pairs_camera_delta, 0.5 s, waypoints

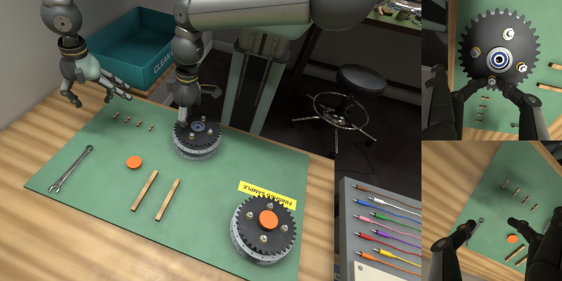R -340 -115 687, -10 64 76, 93 -21 29, 58, tips 0 -39 145, 23 103 129, 0 37 146, -23 101 131. L -78 -66 734, -10 64 76, -17 74 -65, 15, tips 0 18 144, 23 -88 141, 0 -14 145, -23 -87 141. Base. Camera 626, 10 -64 -76

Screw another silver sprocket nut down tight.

R: position x=+0 y=-1 z=+0 grip=+1 thumb thumb_x=+0 thumb_y=+0 thumb_z=+0 index index_x=+0 index_y=+0 index_z=+0 middle middle_x=+0 middle_y=+0 middle_z=+0 ring ring_x=+0 ring_y=+2 ring_z=-2 | L: position x=-1 y=+2 z=+3 rotation rx=+4.7 ry=-30.2 rz=-35.9 grip=-1 thumb thumb_x=+0 thumb_y=-1 thumb_z=+1 index index_x=+0 index_y=-15 index_z=-12 middle middle_x=+0 middle_y=+0 middle_z=+2 ring ring_x=+0 ring_y=-15 ring_z=-12 | base forward=+0 left=+0 turn_left=+0.0
